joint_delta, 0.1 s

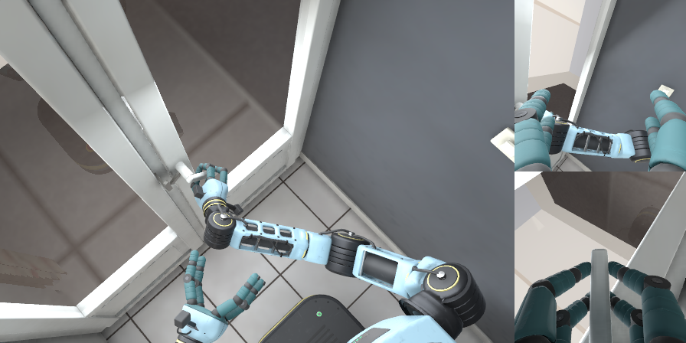R joints 38 -7 -39 69 -34 -78 -67, 659 -85 1010, 74 -38 -55, 0 82 -57, 13, tips 19 -15 130, 19 14 131, -19 5 130, -19 -5 130. L joints 17 26 -1 144 -101 65 -82, 397 53 1305, 41 -91 -7, -85 -41 32, 112, tips 19 66 131, 19 -66 131, -19 -66 131, -19 66 131. Torso joints 806. Camera 295 64 2239, 21 -19 -96, -68 -74 0

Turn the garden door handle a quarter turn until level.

R522505454470448462463487t500522489i500464478m500469477r500531477 L499500501501501500500500
